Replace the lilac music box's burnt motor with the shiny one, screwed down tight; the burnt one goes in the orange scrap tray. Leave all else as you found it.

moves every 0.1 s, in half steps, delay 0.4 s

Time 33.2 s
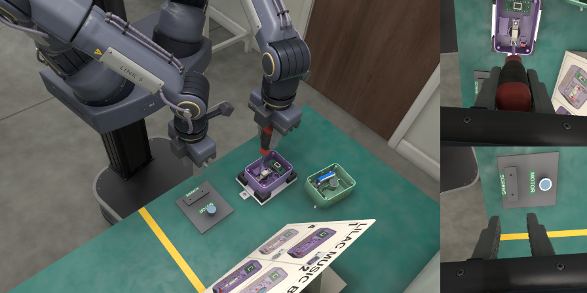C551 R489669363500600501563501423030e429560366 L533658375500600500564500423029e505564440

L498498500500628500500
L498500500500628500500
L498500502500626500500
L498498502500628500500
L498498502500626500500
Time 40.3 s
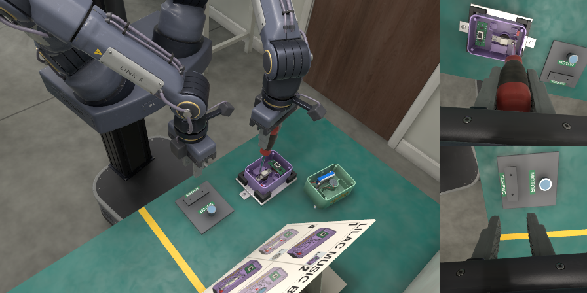C551 R489669363500600501563501423030e429560366 L533657375500600500432499427029e518566445

L497498504498628500500
L499498504500626498500
L499498504500626498500
L498498502500624500500
L499500504500626500500
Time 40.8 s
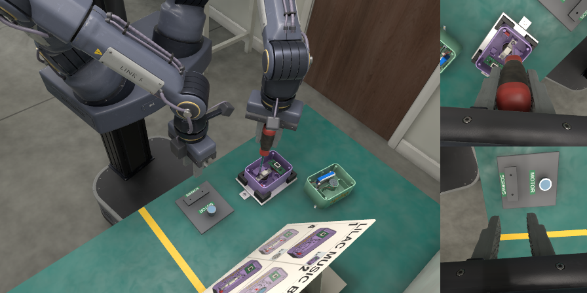C551 R489669363500600501563501423030e429560366 L532657374499600500409499541029e525570447

L499500504498626500500
L499498504498628500500
L501498504500628500500e529528506
L501498504500626500500
L501500504500626500500
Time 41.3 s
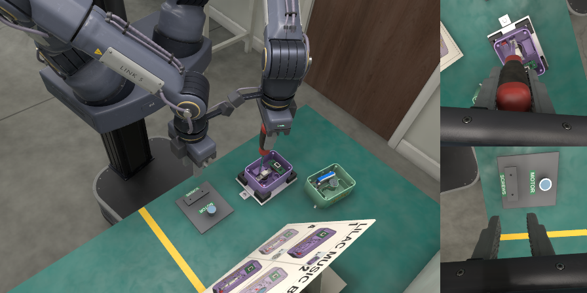C551 R489669363500600501563501423030e429560366 L532657375500600500496500600029e532574449

L500500502498618500500
L500508502500574500500
L498514502500516500500
L498510502500448500500
L496504502500400500500
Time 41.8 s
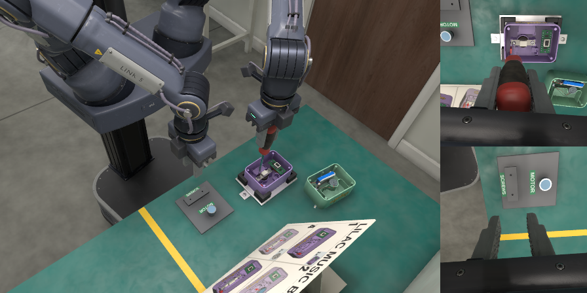C551 R489669363500600501563501423030e429560366 L532657375500600500588500547029e539579451

L498504500500376500500
L498504500500370500500
L498504500500370500500
L498504500500368500500e481486492
L498504500500368500500
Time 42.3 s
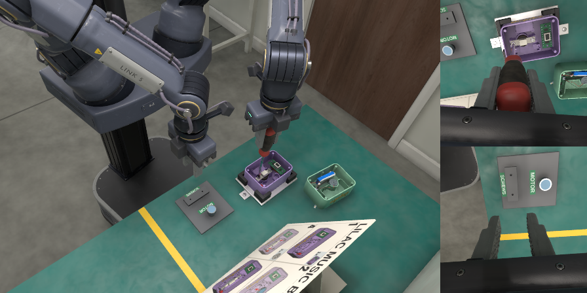C551 R489669363500600501563501423030e429560366 L532659375500600500592500538029e539580451

L500504500500372500500
L500504500500370500500
L500504500500368500500
L500504502500368500500
L500504502500370500500
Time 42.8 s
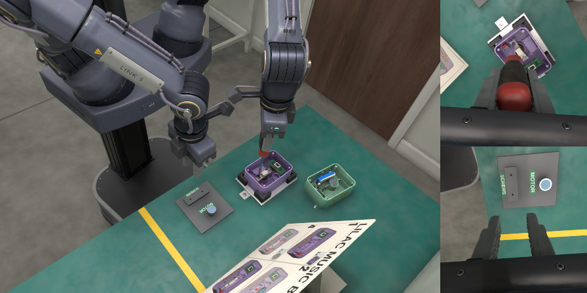C551 R489669363500600501563501423030e429560366 L532659375500600500505500600029e533575449

L500504502500372500500
L500504502500372500500
L500504502500370500500
L501504504500370500500
L501504504500368500500
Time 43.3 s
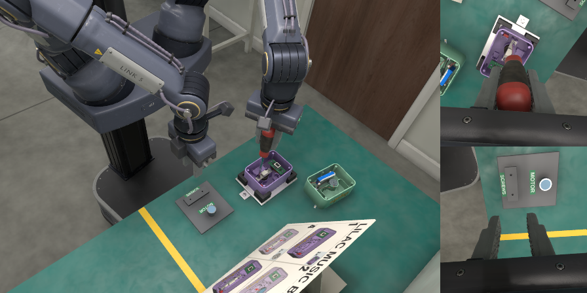C551 R489669363500600501563501423030e429560366 L532659375500600500407500538029e526570447

L501504504500370500500
L501504504500370500500
L499504504500370500500
L499504504500372500500
L499502504500372500500
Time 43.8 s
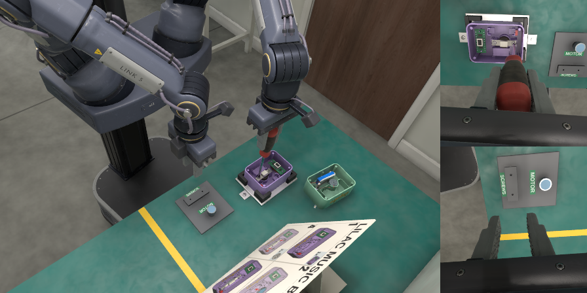C551 R489669363500600501563501423030e429560366 L533659375500600500426500433029e517567444

L499502504500368500500
L497502504500370500500
L497502504500372500500
L497502504500370500500
L496502502500368500500
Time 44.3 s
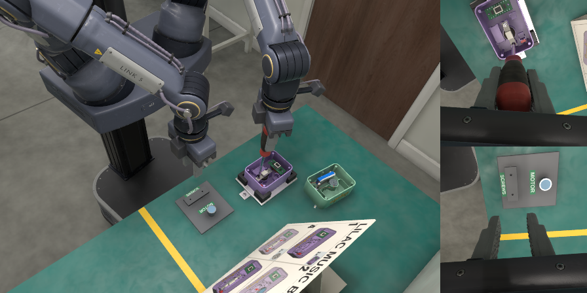C551 R489669363500600501563501423030e429560366 L533659375500600500528500404029e508565441

L496502502500380500500e471510481
L498502502500420500500
L498502502500466500500
hold
hold
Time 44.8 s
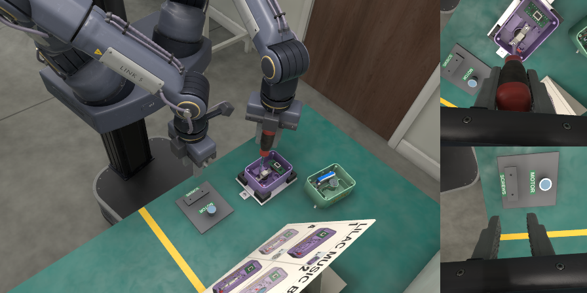C551 R489669363500600501563501423030e429560366 L532659375500600500599500484029e498565437

L500492502500508502500
L501482504500522502500
L502478504498558500500
L505482507498594500500
L514490512500616500500
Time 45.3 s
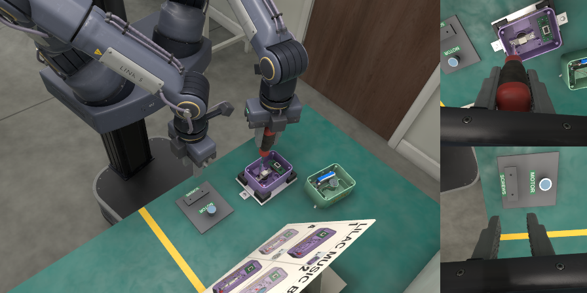C551 R489669363500600501563501423030e429560366 L532659375500600500598500520029e495566436

L522496517500618500500
L525498521500618500500
L527498523500620500500
L525498521498620500500
L520500518498622500500
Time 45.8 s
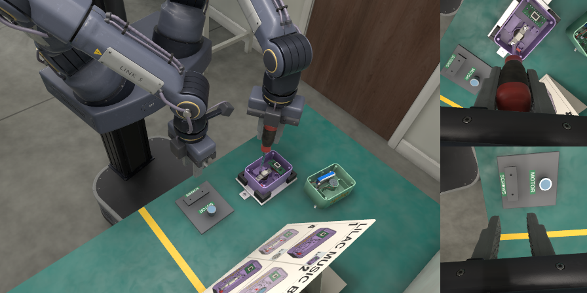C551 R489669363500600501563501423030e429560366 L533656376500600500592500461029e501563440

L512502513500622500500
L505506507500612500500
L500512502500574500500
L500516502
L498518502500500500500
